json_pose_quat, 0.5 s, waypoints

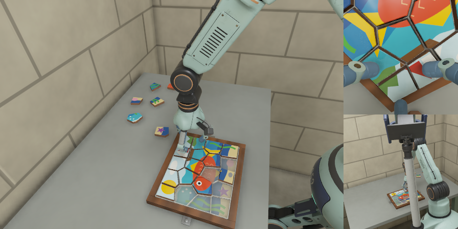R 450 -14 46, -2 -2 -100, 92 40 -3, 59, tips 0 -38 139, 33 19 139, -32 19 139. Base. Camera 315 467 580, 29 -71 -64, -94 -33 -5
{"arm": {"position": [0.450, -0.014, 0.046], "rotation": [0.003, -0.548, -0.837, 0.013], "gripper": 0.059, "thumb": [0.000, -0.038, 0.139], "index": [0.033, 0.019, 0.139], "middle": [-0.032, 0.019, 0.139]}, "base": [0.000, 0.000, 0.000]}

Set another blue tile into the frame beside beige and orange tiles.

{"arm": {"position": [0.480, -0.028, 0.045], "rotation": [0.009, -0.818, -0.575, 0.012], "index": [0.032, 0.019, 0.139]}}
